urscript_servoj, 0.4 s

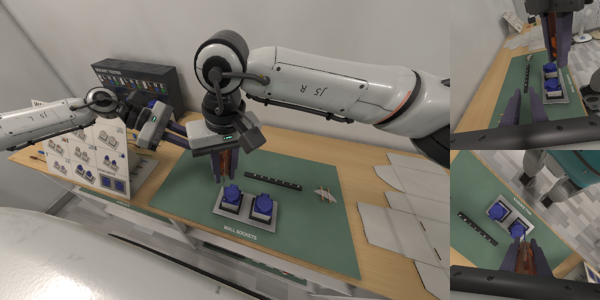R joints 97 -3 -82 92 -83 97 -119, 345 92 221, 0 0 -100, -58 82 0, 25. L joints 47 81 -52 117 -54 48 -69, 431 187 215, 26 -79 -55, -96 -18 -19, 20. Torso joints 377. Base. Camera 145 24 545, 64 21 -74, 31 -95 0
servoj([1.6873, -0.0495, -1.4372, 1.6069, -1.4464, 1.6935, -2.0828]) # right
rq_move(206) # right
servoj([0.8288, 1.4153, -0.9158, 2.0495, -0.9411, 0.8307, -1.1972]) # left
rq_move(215) # left
set_torso([0.377])
set_base([0.000, 0.000, 0.0000])

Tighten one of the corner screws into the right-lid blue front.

servoj([1.6659, -0.0496, -1.4384, 1.6085, -1.4662, 1.6936, -2.3721]) # right
rq_move(255) # right
servoj([0.8287, 1.4130, -0.9162, 2.0461, -0.9409, 0.8322, -1.1984]) # left
set_base([0.000, 0.000, -0.0005])
